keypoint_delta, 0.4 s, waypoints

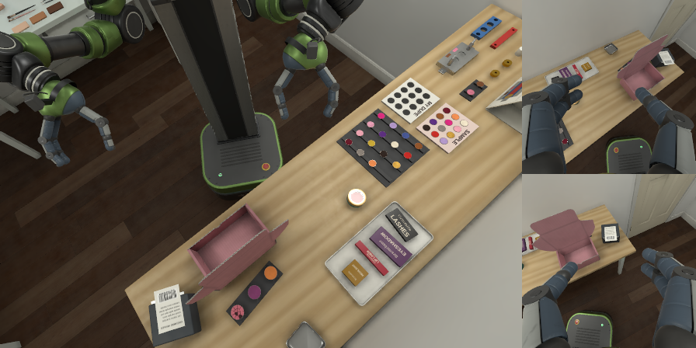R -444 516 288, 22 64 -74, -96 0 -28, 92, tips 0 -55 146, 12 54 146, -12 54 146. L 49 516 362, 1 65 -76, -100 0 -1, 76, tips 0 47 146, 12 -46 146, -12 -46 146. Base. Camera 941, -9 92 39, 100 10 0

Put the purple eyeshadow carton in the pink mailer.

R500612500496500499504500502t500500500i500500500m500500500 L500612500496501500505501500t500500500i500500500m500500500 B500500500
